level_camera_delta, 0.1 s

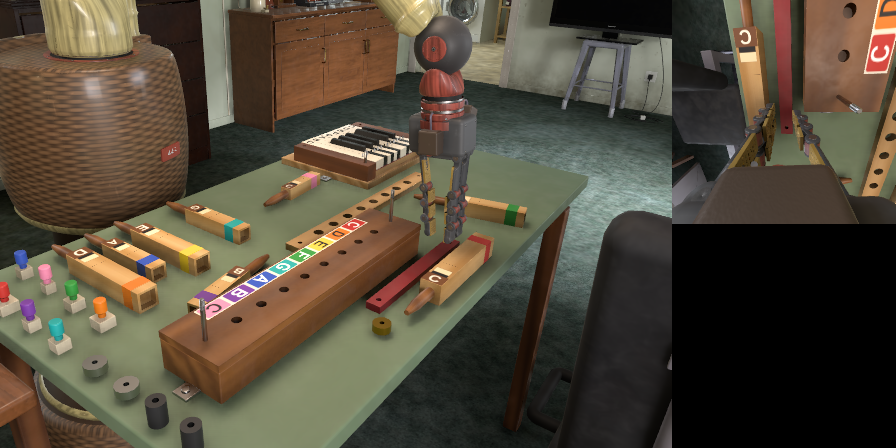R 182 408 834, 9 99 -7, -80 12 59, 28. Base. Camera 468, 1 44 90, 100 -3 0

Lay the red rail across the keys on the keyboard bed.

R500516500 B500500500
